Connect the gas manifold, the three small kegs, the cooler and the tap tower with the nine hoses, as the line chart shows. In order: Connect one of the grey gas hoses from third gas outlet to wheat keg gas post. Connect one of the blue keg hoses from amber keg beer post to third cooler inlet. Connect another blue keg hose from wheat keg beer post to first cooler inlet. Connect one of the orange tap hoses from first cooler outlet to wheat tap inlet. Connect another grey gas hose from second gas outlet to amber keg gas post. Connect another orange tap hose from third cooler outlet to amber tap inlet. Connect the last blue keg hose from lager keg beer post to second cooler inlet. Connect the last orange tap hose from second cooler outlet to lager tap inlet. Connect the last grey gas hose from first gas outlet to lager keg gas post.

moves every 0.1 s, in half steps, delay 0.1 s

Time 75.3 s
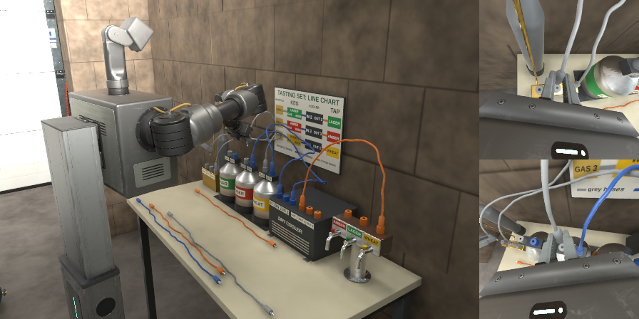C517 R502609677543562565582504443015e504549580 L455640742575563521529498404015e355573690

R493518501513500484500e500534504 L499516487510498480500
R496508498e503520499 L500508494
L499504497
R501500498
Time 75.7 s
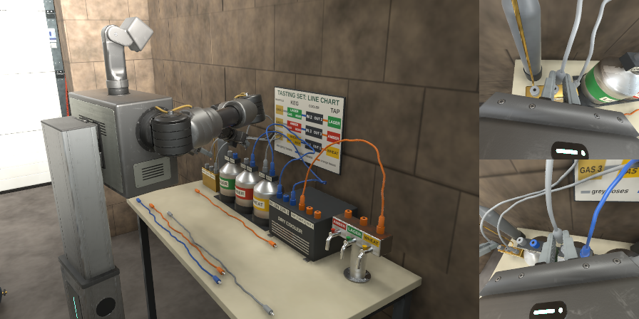C517 R501612678548553570582500443015e504554581 L454643740581553526531500405015e352578689

hold
hold
R503514499e503520497 L501512498
R503530499e504536495 L501526498e512512498
R503544499e504540495 L503538499e517516496
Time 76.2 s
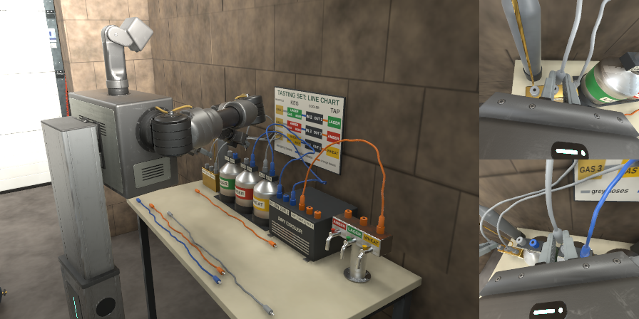C517 R501613678548553570582500443015e504555580 L454643740581553526531500405015e352578689

R504540500 L504534500e519514495
R502538496 L502534496
R501522498 L500522500
R499516497 L498516499
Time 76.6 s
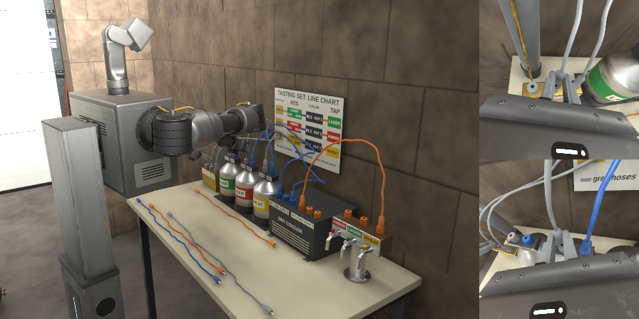C517 R501621678548553570582500443015e505561580 L455651740581553526531500405015e355582688

R499512497 L501512498
R501510498
hold
L500506500
